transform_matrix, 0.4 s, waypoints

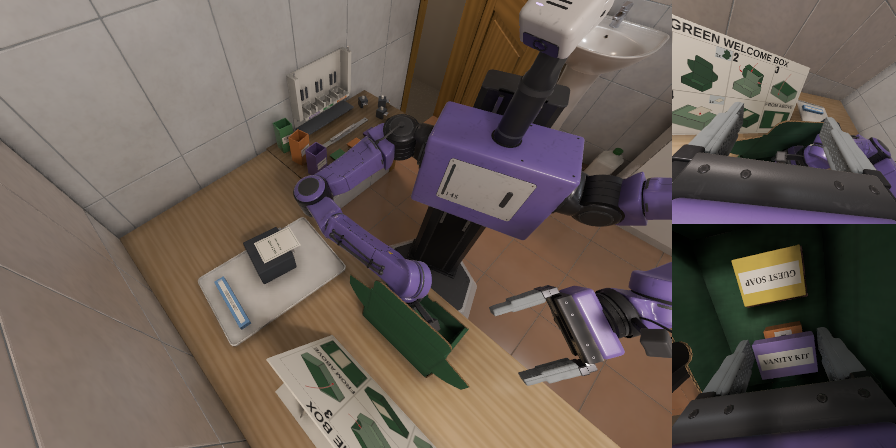R 450 -60 38, 3 10 -99, 94 -33 0, 78. L 521 98 350, 60 -71 -36, -61 -70 37, 94. Base. Camera 740 -88 844, -49 -27 -83, -46 89 -2
right matrix: 0.333 0.943 0.032 0.450 0.937 -0.334 0.102 -0.060 0.107 -0.004 -0.994 0.038; gripper: 0.078
left matrix: 0.518 -0.609 0.601 0.521 0.002 -0.701 -0.713 0.098 0.856 0.370 -0.362 0.350; gripper: 0.094
base: 0.000 0.000 0.000

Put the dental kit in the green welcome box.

right matrix: 0.334 0.942 0.030 0.448 0.937 -0.335 0.094 -0.066 0.099 -0.003 -0.995 0.066
left matrix: 0.518 -0.609 0.601 0.521 0.001 -0.701 -0.713 0.097 0.856 0.370 -0.362 0.350
